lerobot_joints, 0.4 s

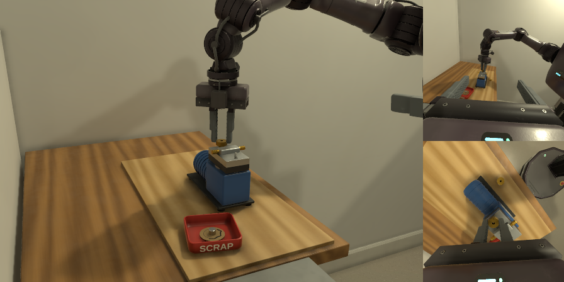R joints 117 37 -124 78 -77 24 77, 569 -280 152, 0 0 -100, -77 63 0, 24. L joints 56 61 -37 90 -65 58 -130, 512 173 334, -3 -99 -10, -100 2 7, 110. Torso joints 730. Base. Camera 963 470 434, -42 -85 -33, -90 44 1
{"right_j1.pos": 116.5, "right_j2.pos": 36.9, "right_j3.pos": -124.4, "right_j4.pos": 78.4, "right_j5.pos": -76.7, "right_j6.pos": 23.9, "right_j7.pos": 77.2, "right_grip.pos": 21, "left_j1.pos": 56.3, "left_j2.pos": 60.7, "left_j3.pos": -37.0, "left_j4.pos": 89.8, "left_j5.pos": -64.7, "left_j6.pos": 58.5, "left_j7.pos": -130.0, "left_grip.pos": 100, "t1.pos": 730.0, "forward.pos": 0.0, "left.pos": 0.0, "turn_left.pos": 0.0}

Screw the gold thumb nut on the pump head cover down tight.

{"right_j1.pos": 116.3, "right_j2.pos": 36.6, "right_j3.pos": -124.3, "right_j4.pos": 77.8, "right_j5.pos": -77.0, "right_j6.pos": 24.2, "right_j7.pos": 129.4, "right_grip.pos": 16, "left_j1.pos": 56.2, "left_j2.pos": 60.7, "left_j3.pos": -37.1, "left_j4.pos": 89.8, "left_j5.pos": -64.6, "left_j6.pos": 58.5, "left_j7.pos": -130.1, "left_grip.pos": 100, "t1.pos": 730.4, "forward.pos": 0.1, "left.pos": -0.1, "turn_left.pos": 0.0}
